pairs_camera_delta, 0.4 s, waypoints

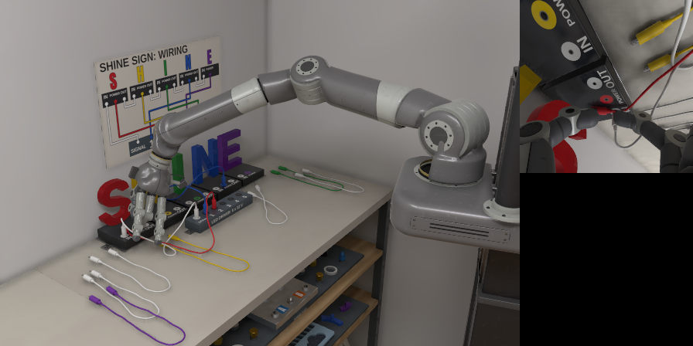R -346 132 1578, -40 89 24, 40 40 -83, 18, tips 0 -22 158, 30 125 157, 0 20 160, -30 125 157. Base. Camera 804, -1 -92 -40

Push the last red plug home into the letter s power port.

position x=-3 y=-10 z=-5 rotation rx=+2.6 ry=+5.6 rz=-11.1 grip=-1 thumb thumb_x=+0 thumb_y=+0 thumb_z=+0 index index_x=+0 index_y=+0 index_z=+0 middle middle_x=+0 middle_y=+0 middle_z=+0 ring ring_x=+0 ring_y=+1 ring_z=-1 | base forward=+0 left=+0 turn_left=+0.0
